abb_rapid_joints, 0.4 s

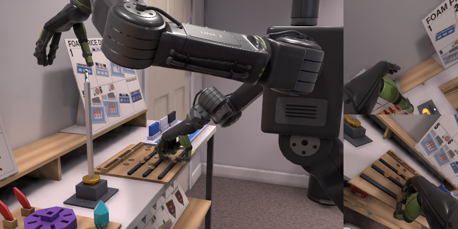R joints 43 20 -76 128 9 -110 81, 358 -19 13, 3 0 -100, 100 -3 3, 17, tips 17 24 106, 17 70 108, 7 43 74, -10 41 66, -21 39 59. L joints 102 40 -71 91 71 -92 47, 563 191 324, 0 0 -100, -100 0 0, 96, tips 15 12 123, 21 -106 124, 4 -106 125, -13 -107 122, -28 -104 102. Torso joints 355. Base. Camera 45 958 395, 30 -93 -22, -95 -31 1
T_ROB_R: MoveAbsJ [43.1,20.2,-76.0,127.6,9.4,-109.6,81.0], vmax, fine, tool0;
T_ROB_R: g_MoveTo 17.0;
T_ROB_R: Set_thumb [17.0,24.5,106.4];
T_ROB_R: Set_index [17.1,69.7,107.9];
T_ROB_R: Set_middle [6.5,43.3,74.4];
T_ROB_R: Set_ring [-9.6,40.7,66.1];
T_ROB_R: Set_little [-21.0,39.3,59.1];
T_ROB_L: MoveAbsJ [101.5,39.9,-71.2,90.8,70.8,-92.0,47.5], vmax, fine, tool0;
T_ROB_L: g_MoveTo 96.0;
T_ROB_L: Set_thumb [15.0,12.0,123.1];
T_ROB_L: Set_index [21.1,-105.6,124.2];
T_ROB_L: Set_middle [4.0,-106.2,125.3];
T_ROB_L: Set_ring [-12.6,-106.9,121.5];
T_ROB_L: Set_little [-28.2,-104.3,102.2];
Set_torso [354.9];
Set_base [0.0,0.0,0.0];

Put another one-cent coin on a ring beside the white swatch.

T_ROB_R: MoveAbsJ [42.9,20.1,-76.0,127.1,9.6,-109.4,80.8], vmax, fine, tool0;
T_ROB_R: g_MoveTo 8.3;
T_ROB_R: Set_thumb [17.0,29.5,106.4];
T_ROB_R: Set_index [18.3,61.2,108.0];
T_ROB_R: Set_middle [6.5,43.3,74.5];
T_ROB_R: Set_ring [-9.6,40.7,66.2];
T_ROB_R: Set_little [-20.8,39.4,59.1];
Set_base [-0.1,0.2,0.0];
